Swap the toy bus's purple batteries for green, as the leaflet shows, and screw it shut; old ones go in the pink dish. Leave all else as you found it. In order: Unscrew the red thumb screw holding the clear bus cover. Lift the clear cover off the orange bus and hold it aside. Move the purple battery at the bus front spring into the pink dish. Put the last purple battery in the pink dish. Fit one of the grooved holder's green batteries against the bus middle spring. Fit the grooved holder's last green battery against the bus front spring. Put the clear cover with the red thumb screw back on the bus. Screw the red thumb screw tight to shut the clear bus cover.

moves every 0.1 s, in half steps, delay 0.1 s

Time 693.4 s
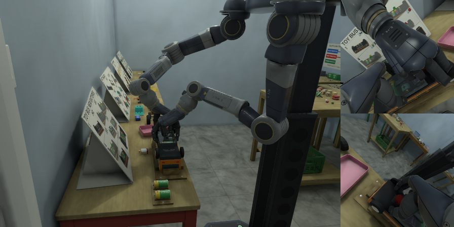C520 R495608502500600500595500533047t515516624i524578625m506578625r490540566l479539560e504528550 L498607478500600500599500512067t515494625i523411625m506411625r490460557l478460553e580571427

L500494500
Ri500499501 L500490500
L500486500t503451487r499499499l500499499
L500482500
Rt498500500m500501501 L500478500
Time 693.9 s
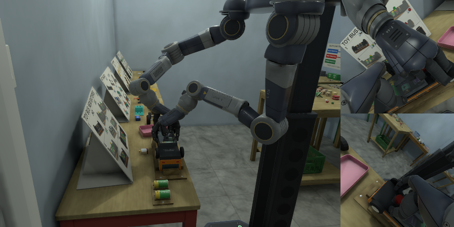C520 R495607502500600500595500533047t515516624i524578625m506578625r490540566l479539560e504528550 L498607478500600500599500512067t515494625i524411625m506411625r490458556l478458551e580571427

Rm500501501 L501482498
hold
hold
hold
hold
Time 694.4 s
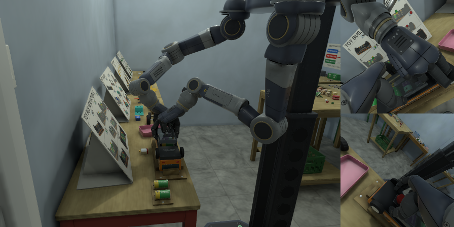C520 R495608502500600500595499533047t515516624i524578626m506578625r490540566l479539560e504528550 L498604478500600500599500512067t515494625i524411625m506411625r490458556l478458551e580571428

Ri499500500
L504502502
hold
hold
R503470499t499499500i500502500m500503501e496482509 L501498498
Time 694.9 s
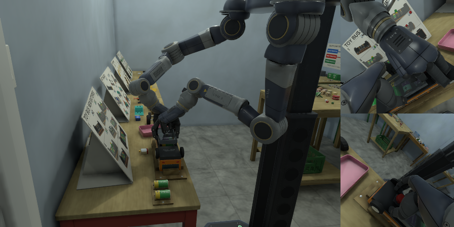C520 R495608502500600500595500533047t515516624i523578625m506578625r490540566l479539560e504528550 L498604478500600500599500512067t515494625i524411625m506411625r490458556l478458551e580571428

R503432499500504500500t499491501i500509500m500511501e494466522 L501494498
R503418499500534500500t500491500m500508500e505470540 L504482497
R505432498500566500500t501494500m500504499e522488555 L506470492
R504462495500592500500i500501500e542510565 L509466469
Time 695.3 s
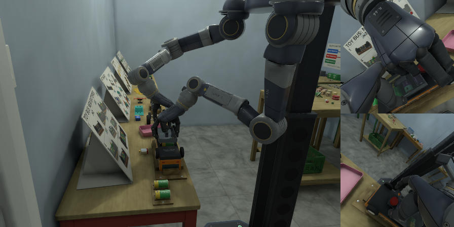C520 R495593502500600500600500508064t514508625i523586625m506587626r490540566l479539560e505522559 L498601478500600500599500512067t515494625i524411625m506411625r490458556l478458551e580571428

R503488495500606500500e558528568 L509470440
R503500495500610500500e574534572 L513482415498502499500
R503502495500612500500 L515494396
R503502495500612500500e594532566 L517498388500502500500
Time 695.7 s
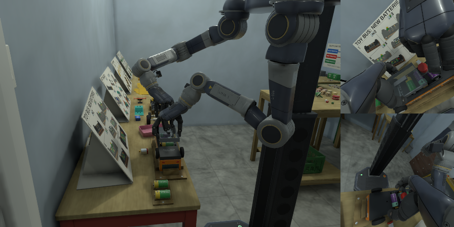C520 R495592502500600500581500441063t515508625i523586626m506586625r490540566l479539560e515527570 L500597464500600499599500511067t515494625i524411625m506411625r490458556l478458551e583571421

R503502495500612500500 L519498389502504501500
R504502495499612502500e601526547 L517498388e548482430
R505502494499610502500 L516500390500502500500e547478436
R504502495500604500500 L519500398500504500500e550474444
